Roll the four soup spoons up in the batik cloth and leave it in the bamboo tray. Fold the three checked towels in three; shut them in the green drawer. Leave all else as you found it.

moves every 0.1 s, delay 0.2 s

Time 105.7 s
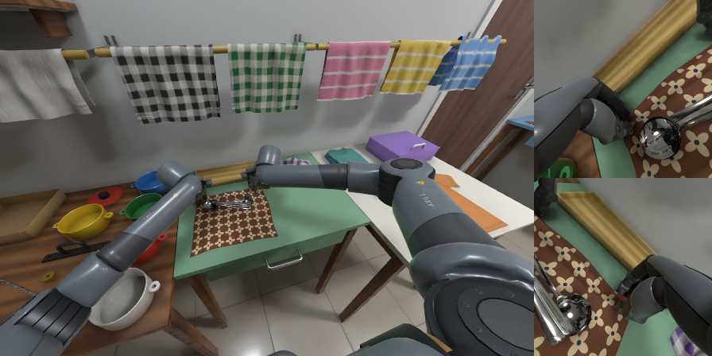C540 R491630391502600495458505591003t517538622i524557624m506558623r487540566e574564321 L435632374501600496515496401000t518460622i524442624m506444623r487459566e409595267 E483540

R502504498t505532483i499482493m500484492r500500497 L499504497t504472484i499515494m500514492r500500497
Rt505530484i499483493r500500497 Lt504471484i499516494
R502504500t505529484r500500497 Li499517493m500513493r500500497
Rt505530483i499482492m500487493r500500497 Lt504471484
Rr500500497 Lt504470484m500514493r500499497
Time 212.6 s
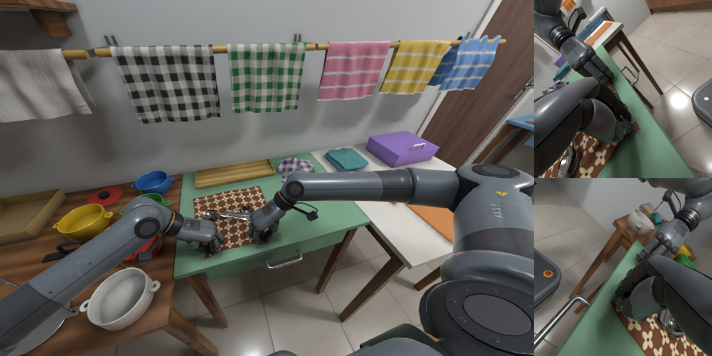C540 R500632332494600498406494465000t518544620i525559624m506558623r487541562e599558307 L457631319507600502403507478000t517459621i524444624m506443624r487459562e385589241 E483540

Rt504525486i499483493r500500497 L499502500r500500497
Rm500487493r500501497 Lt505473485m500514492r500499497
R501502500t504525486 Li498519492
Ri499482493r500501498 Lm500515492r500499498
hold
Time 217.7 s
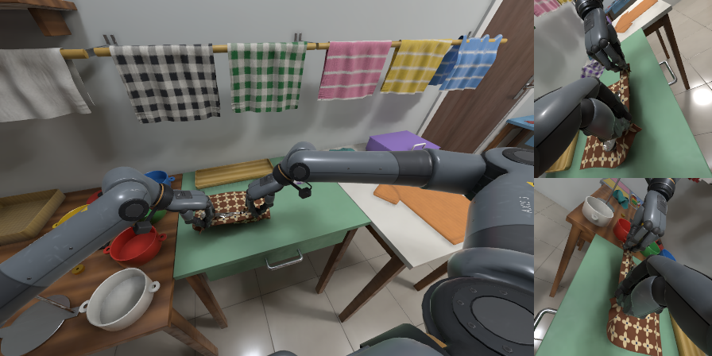C540 R497611343496600500400496501000t518548620i524558625m506555624r486543556e601549305 L454611330504600503417505444000t515456622i524446625m506446624r486457556e383582244 E483540

R498491510500509500500t504527484 L496491510500492500500
R498492510500508499500 L496491510500492500500
R498493511501507499500 L495492510500492501500
R499493511500507500500 L495493510500493501500m500519489
R499494511500507500500m500483490 L495493510500493500500
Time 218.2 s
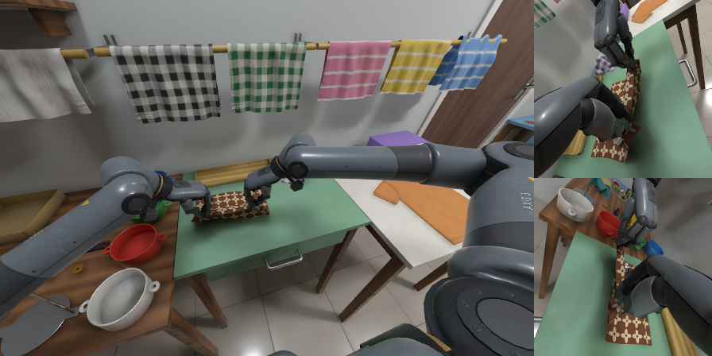C540 R495606348496600500401496516000t518548620i524558625m506555624r486543556e600547306 L453606335503600503426504432000t515456622i524447625m506446625r486457556e384581247 E483540

R499495510500506499500 L495494509500494500500
R500496507500505499500 L495496507500495501500
R501497506500504500500 L496497505
L497498502500498501500
R502500502
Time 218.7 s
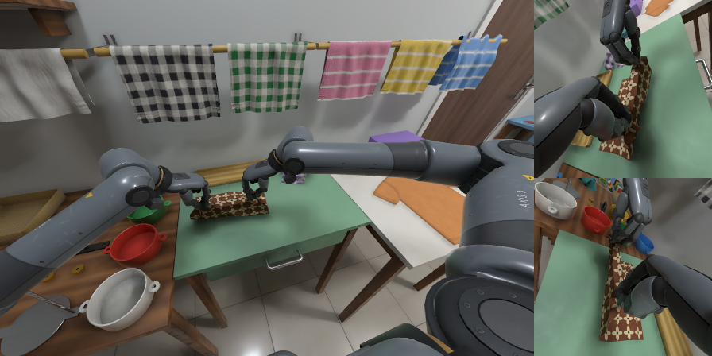C540 R494603353496600501403496525000t518548620i524558625m506555624r486543556e599546307 L451603339503600503433504426000t515456621i524448624m506446625r486457556e385580250 E483540

hold
Lt508470483
hold
hold
hold
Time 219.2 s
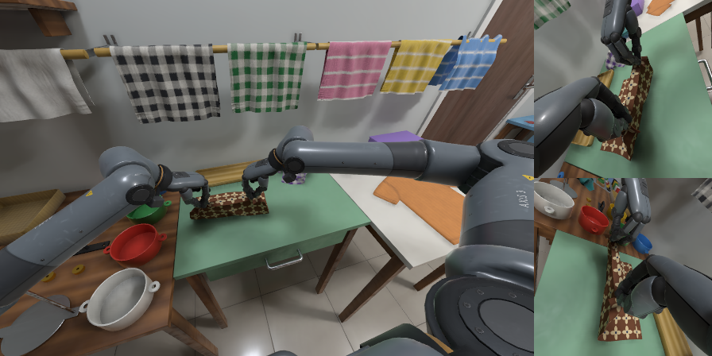C540 R494603353496600501404496526000t518548620i524558625m506555624r486543556e598546307 L451603340503600503434504425000t513455621i524449624m506444626r486457556e385580250 E483540

hold
hold
Lm500522487
hold
hold
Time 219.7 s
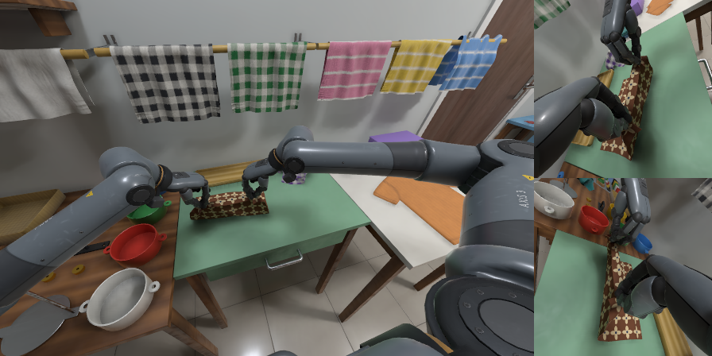C540 R494603353496600501404496526000t518548620i524558625m506555624r486543556e598546307 L451603340503600503434504425000t513455621i524449624m506444626r486457556e385580250 E483540

hold
Lt508470483
hold
Li499512494
hold
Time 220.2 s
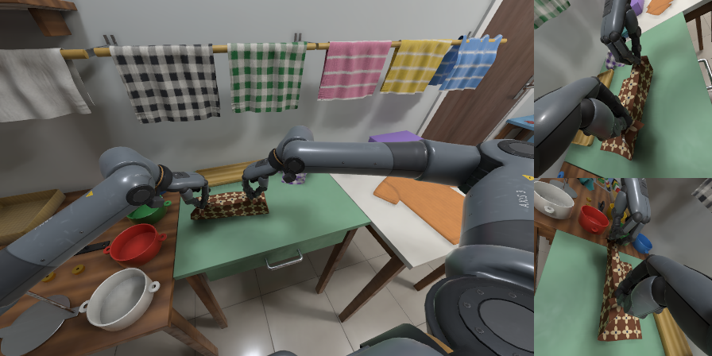C540 R494603353496600501404496526000t518548620i524558625m506555624r486543556e598546307 L451603340503600503434504425000t513453620i523454622m506443626r486457556e385580250 E483540

hold
Li499513493
hold
hold
hold
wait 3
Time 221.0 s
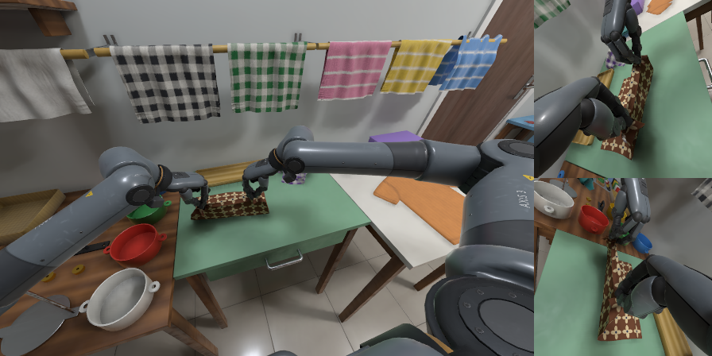C540 R494603353496600501404496526000t518548620i524558625m506555624r486543556e598546307 L451603340503600503434504425000t513452620i523455622m506442627r486457556e385580250 E483540

hold
hold
hold
hold
hold
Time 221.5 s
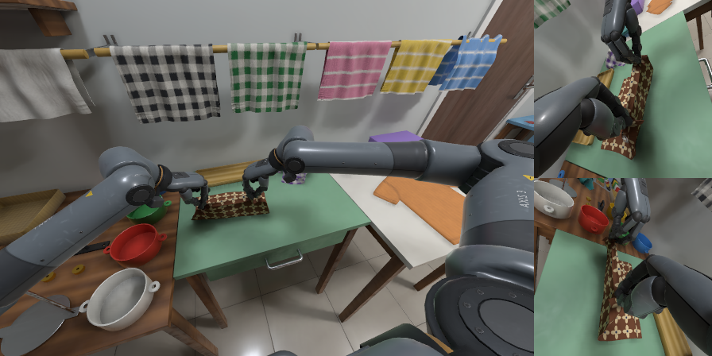C540 R494603353496600501404496526000t518548620i524558625m506555624r486543556e599546307 L451603340502600503434504425000t513451620i523456622m506442627r486457556e385580250 E483540

hold
hold
hold
Lt509474485
hold
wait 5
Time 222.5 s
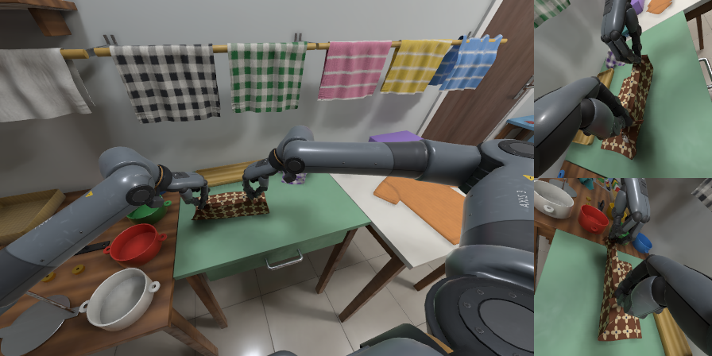C540 R494603353496600501404496526000t518548620i524558625m506555624r486543556e599546307 L451603340502600503434504425000t513450620i523456622m506442627r486457556e385580250 E483540

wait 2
R499497500500497499500 L502499500500503500500
R497495499501494499500 L504500499500507500500
R499498494501491500500 L504502495500509500500
R503502487500490501500 L504505490500509500500
R505504483500492500500 L504507488500508500500
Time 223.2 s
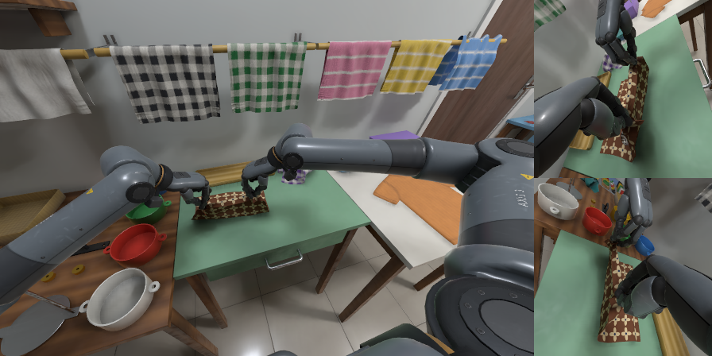C540 R494602353497600501402496520000t518548620i524558625m506555624r486543556e598546308 L452603339503600503429504429000t513450620i523456621m506442627r486457556e385580251 E483540

R506504481500494500500 L504508488500507500500
R506505481499494500500 L503509489500506500500
R505506482499494500500 L503510489500506500500
R505508483500494500500 L503510489500507499500
R506510483500493500500e506497494 L503510488499507499500
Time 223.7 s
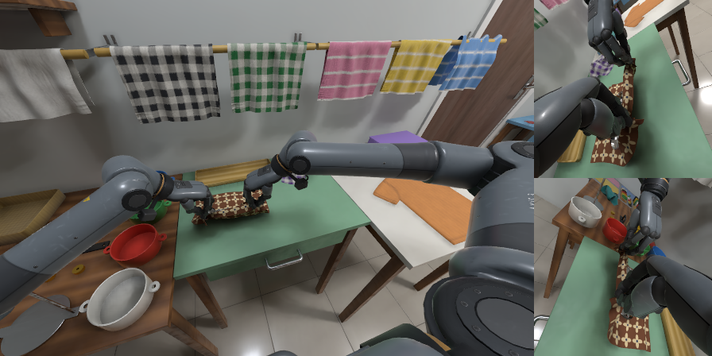C540 R496604344496600500400496506000t518548620i524558625m506555624r486543556e601546305 L453607334503600503420504440000t513450620i523456621m506442627r486457556e384581248 E483540

R506511484500492500500 L502511488500507500500
R505512486500493501500 L502512489500507500500
R505514486499493501500 L502512489500507499500
R505514487499493500500 L502512490500507499500
R505515489500493500500 L501513490500508500500
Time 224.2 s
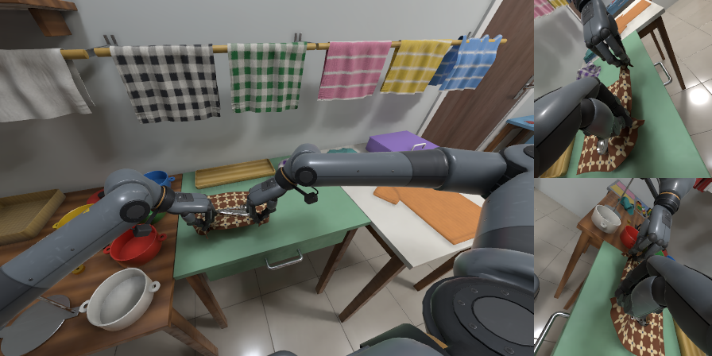C540 R499610335495600500400495493000t517548620i524558625m506555624r486543556e604546302 L455613327504600502413505451000t513450620i523456621m506442627r486457556e384583244 E483540

R504516489500493501500 L501514491500508500500
R504517490500493501500 L501514492500506500500
R503517491500494500500 L501515493500505500500
R503517492500495500500 L501515494500505500500
R502518493500496500500 L501515495500505500500
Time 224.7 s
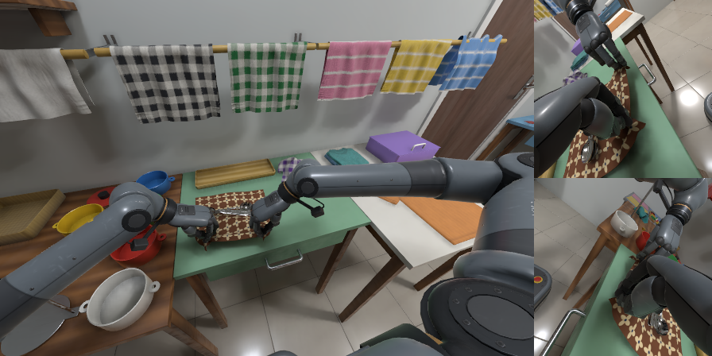C540 R501619329494600499402494480000t517548620i524558625m506555624r486543556e605549301 L456621322505600502407505462000t513450620i523456621m506442627r486457556e383585241 E483540

R502517494500496500500 L501515495500504500500
R502515495500496500500 L501513496500504500500
R501511497 L500510498
R501507498500499500500 L500507499500502500500
R501504499500499500500 L500503499
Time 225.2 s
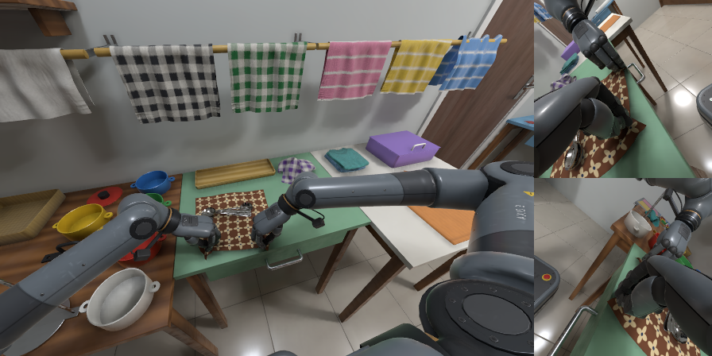C540 R502628326495600499404495473000t517548620i524558625m506555624r486543556e604553302 L456628320505600502405505470000t513450620i523456621m506442627r486457556e384588239 E483540

hold
hold
hold
Rt504523487i498481492m500485492r500500501 L499500500t508478487i499509495m500523487r500500501
R501499500t502510495i499488495m500492495r500498504 L498500499t506490496i500501499m500515492r500502504
R503500501t500491502i500500499m500503500r500500506 L497500499t503510502i501488502m500501496r500502508
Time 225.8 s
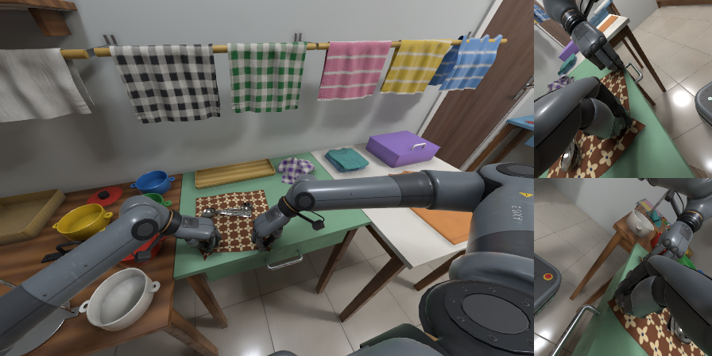C540 R503630326495600499404494472000t517548620i524558625m506555624r486543556e604554302 L456630320505600502404505471000t513450620i523456622m506442627r486457556e384588239 E483540

R504500501t499488503r500498508 L497500499t503512504i501489503m500503497r500500507
R504500501t499480504i501507500m500509501r500499507 L496500499t503520504i501486503m500498497r500500506
R503500501t499488502i500504500m500505500 L496500499t504519505i501488503m500501497r500501503
R503500501t500491500i501507500m500507500 L497500499t505526504i501485503m500495498
R503499501t500499500i500502500m500501500 L497499499t502506501i500495501m500498500
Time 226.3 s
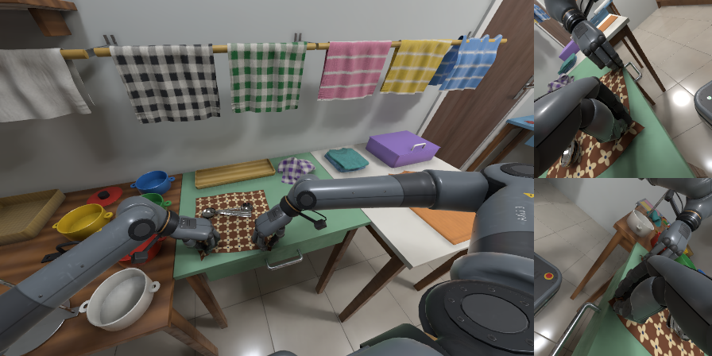C540 R504630326495600499404494472012t517533624i525561624m506562625r487541566e605554302 L454630319505600502404505471001t514461622i524446623m506440625r487459566e384588238 E483540

R503499501t500495500i501506500m500505500 L498499499t500504500i501492501m500493501
Rt500494500i501506500m500506500 Lt500503500i501491500m500492501
L499500500
hold
L500500500
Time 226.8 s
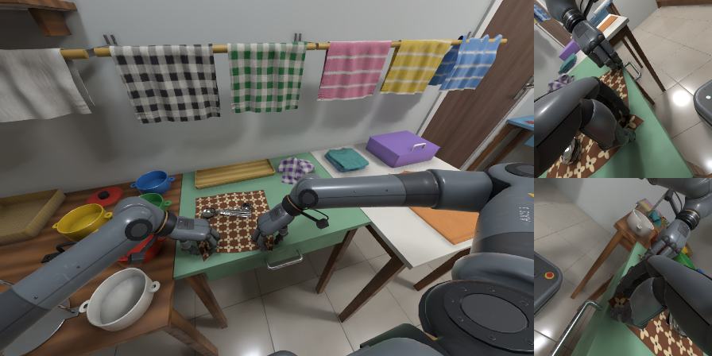C540 R505629327495600499404494472028t516524624i526569624m506569625r487541567e605553301 L453630319505600502404505471028t517476624i525432625m506431625r487460567e383587237 E483540

Li500499500
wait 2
R500499500 L500498500
R500491501 L500490501
R500482503e501489499 L499482502500499500500e499497503
R499481507500504500500 L498481506500493500500e496491502
R497484512500509500500 L497484511500486499500
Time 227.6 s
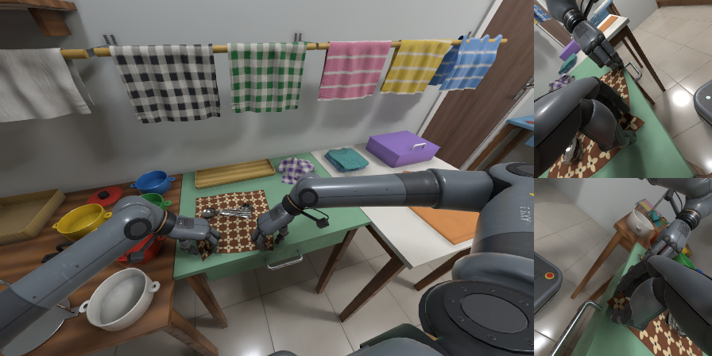C540 R505628327495600499404494472031t516523624i526570624m506571625r487541567e605553301 L453628319505600502404505471032t517478624i526429624m506429625r487460567e383587238 E483540

R495487518500511500500 L496487516500484499500
R494489523500511500500 L496489519500483500500
R494492526500511500500 L495492522500483500500
R493495529500511500500 L494495525501483499500
R492497531500511501500 L492496528501484500500
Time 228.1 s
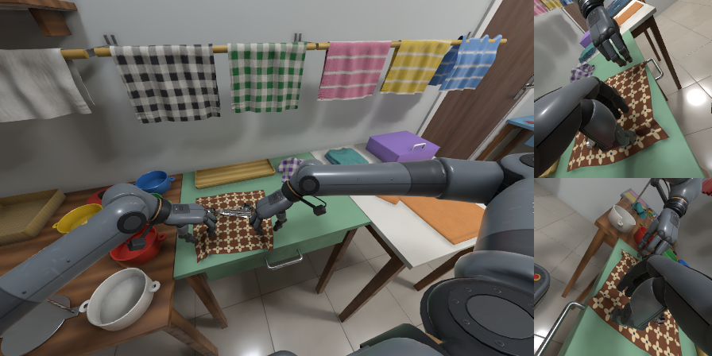C540 R503619335494600500401494486031t516523624i526570624m506571625r487541567e605549301 L451619326505600503414506450032t517478624i526429624m506429625r487460567e382584239 E483540

R492498534500511501500 L491498530501486500500
R491500539500510500500 L490500536500492500500
R490501542500509500500e482506517 L488501541
R489502544500508500500 L487501544
R489503544501507500500 L486502543
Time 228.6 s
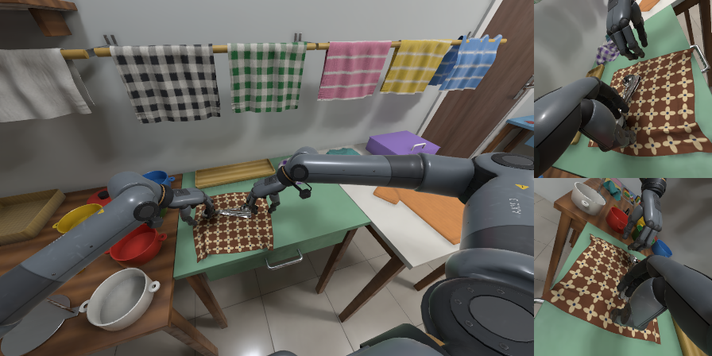C540 R499618353494600500400494506031t517523624i526570624m506571625r487541567e599552307 L447618342505600504429506430032t517478624i526429624m506429625r487460567e386585247 E483540

R489504544501507500500 L487504543501502500500
R489506543501506500500 L487506542501505501500
R489510538501505500500 L489511538501507501500
R490514532 L491514532501508500500
R493512523501502500500e481506508 L494513523501507500500
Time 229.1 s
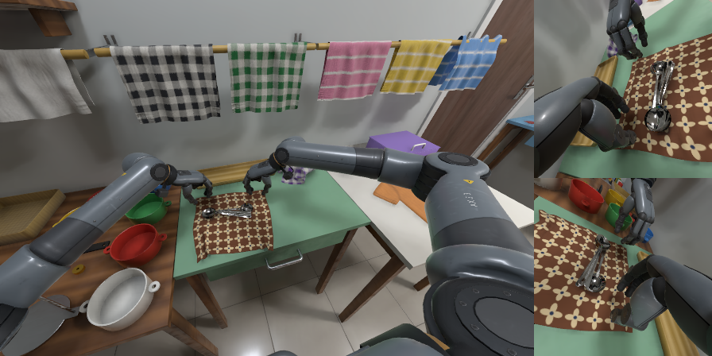C540 R494620376494600501402494520031t517523624i526570624m506571625r487541567e586558316 L440620365505600503427506432032t517478624i526429624m506429625r487460566e395582264 E483540

R496508514 L496509514501505501500
R498504507 L498505506
hold
L500500500
hold
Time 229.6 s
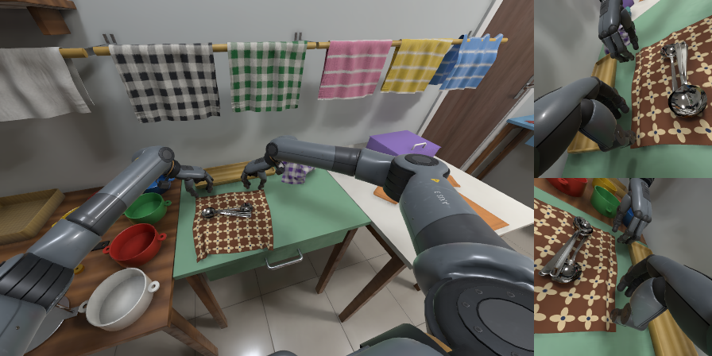C540 R491624387494600501403494523031t517523624i526570624m506571625r487541567e577561320 L437625376505600503420506440032t517478624i526429624m506429625r487460566e405579275 E483540

hold
R501501500 L501501500
R502503501 L501503500
R503505502 L502505500
R503507501 L502507501
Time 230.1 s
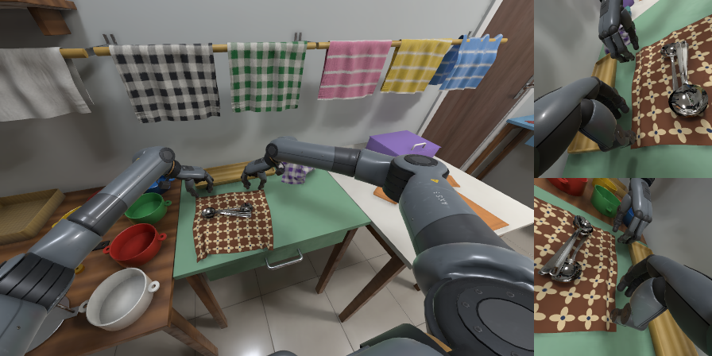C540 R491625388494600502403494523031t517523624i526570624m506571625r487541567e577561320 L437626377505600504420506440032t517478624i526429624m506429625r487460566e405579275 E483540

R501508500 L502508501
R500508500 L501508500
R500506500 L500505499
R500503500 L500503500
R500501500 L500501500
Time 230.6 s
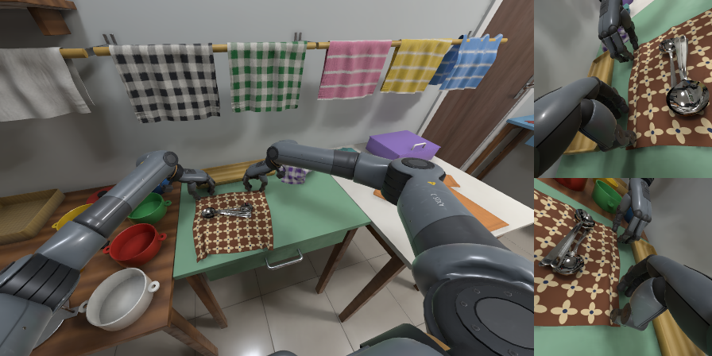C540 R492629388494600502403494523031t517523624i526570624m506571625r487541567e577563320 L438630377505600504420506440032t517478624i526429624m506429625r487460566e407581275 E483540

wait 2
L500500500
R500502500 L500502500
R500503500 L500503500
R500504500 L500504500
R500505500 L500505500
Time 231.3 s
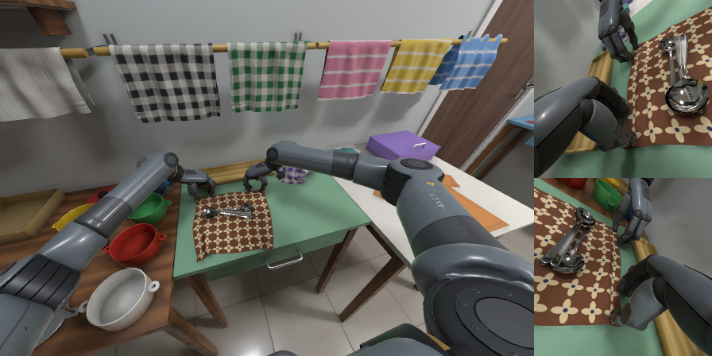C540 R492630388494600502403494523032t517523623i526570624m506571625r487541567e576564320 L438631377505600504420506440032t517478624i526429624m506429625r487460566e407581275 E483540

Lt500500499
R500506500t501500500
L500505501
R500505500499500501500
hold
L500505501500500499500t500499501
